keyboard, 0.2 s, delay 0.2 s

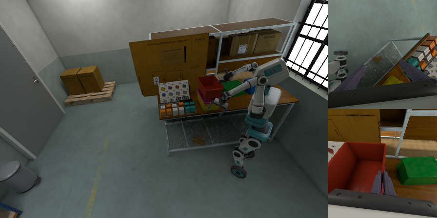R 590 966 1585, -16 71 69, 99 13 11, 9. L 432 1063 1153, -27 94 21, -85 -33 40, 128. Base. Camera 2202, -6 64 76, 100 9 0

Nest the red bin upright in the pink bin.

R> a1 f31 x9
